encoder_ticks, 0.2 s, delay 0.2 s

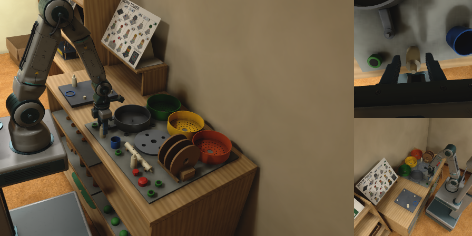R joints -8 18 -4 143 3 19 -3, 359 22 55, 0 0 -100, 7 -100 0, 44. Torso joints 446. Camera 21 -1099 942, 45 69 -57, 87 -48 11
1960,2251,2004,3680,2086,2263,2013,44,446

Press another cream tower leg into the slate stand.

1972,2310,2017,3686,2097,2196,2002,44,447
